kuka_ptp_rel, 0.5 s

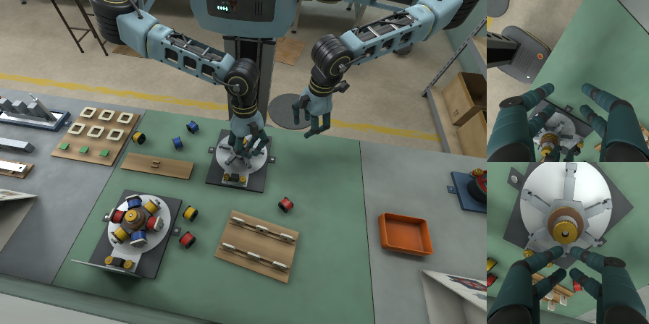R joints 91 4 -104 87 82 -68 -41, 453 92 84, 17 13 -98, -60 80 0, 8, tips 19 -14 128, 19 11 127, -19 10 127, -19 -10 127. L joints 107 72 -116 133 87 -80 -85, 355 246 115, 0 0 -100, 82 58 0, 38, tips 19 27 131, 19 -27 131, -19 -27 131, -19 27 131. Torso joints 685. Base. Camera 839 146 647, -52 -9 -85, -19 98 0

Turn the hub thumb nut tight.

R: PTP_REL {A1 -0.60, A2 2.86, A3 0.36, A4 0.20, A5 0.07, A6 0.14, A7 -3.10}
R: GRIP(22.3)
R: SET_thumb({thumb_x 0.0, thumb_y -5.5, thumb_z 2.2})
R: SET_index({index_x 0.0, index_y 7.4, index_z 3.7})
R: SET_middle({middle_x 0.0, middle_y 7.6, middle_z 3.8})
R: SET_ring({ring_x 0.0, ring_y -7.6, ring_z 3.8})
L: PTP_REL {A1 -0.12, A2 0.03, A3 -0.07, A4 -0.48, A5 0.08, A6 0.15, A7 -0.52}
L: GRIP(38.5)
